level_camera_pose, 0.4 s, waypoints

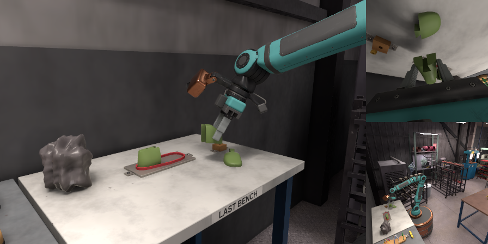R 98 199 776, -47 88 -2, 5 0 -100, 48. Camera 287, 0 20 98, 100 1 0
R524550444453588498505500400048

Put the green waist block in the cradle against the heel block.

R499547443461588474556500417039
